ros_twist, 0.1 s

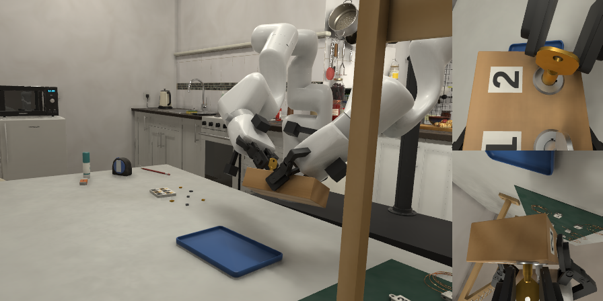R 548 -34 177, 35 84 -42, -90 17 -40, 21. L 576 49 143, 44 -57 -70, -89 -16 -42, 80. Camera 1143 513 325, -65 -74 -15, -75 66 3

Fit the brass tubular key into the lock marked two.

right_twist: {linear: {x: 0.000, y: 0.000, z: 0.000}, angular: {x: 0.00, y: 0.00, z: 0.00}}
right_gripper: {position: 0.000}
left_twist: {linear: {x: 0.000, y: 0.000, z: 0.000}, angular: {x: 0.00, y: 0.00, z: 0.00}}
left_gripper: {position: 0.070}
